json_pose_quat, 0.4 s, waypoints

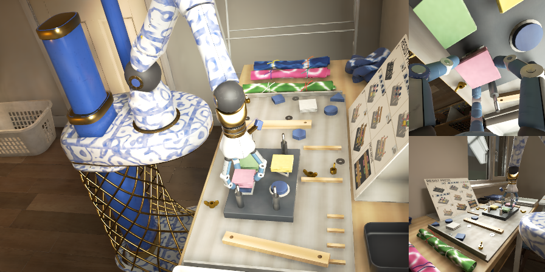R 379 -223 77, 0 0 -100, 49 -87 0, 63, tips 0 -40 146, 33 19 146, -35 20 146. Base. Camera 603 -1027 830, -29 76 -58, 96 23 -18
{"arm": {"position": [0.379, -0.223, 0.077], "rotation": [0.002, 0.967, 0.253, 0.001], "gripper": 0.063, "thumb": [0.000, -0.040, 0.146], "index": [0.033, 0.019, 0.146], "middle": [-0.035, 0.020, 0.146]}, "base": [0.000, 0.000, 0.000]}

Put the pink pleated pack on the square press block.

{"arm": {"position": [0.378, -0.224, 0.073], "rotation": [0.004, 0.967, 0.254, 0.000], "gripper": 0.048, "thumb": [0.000, -0.032, 0.144], "index": [0.025, 0.015, 0.144], "middle": [-0.026, 0.011, 0.143]}}
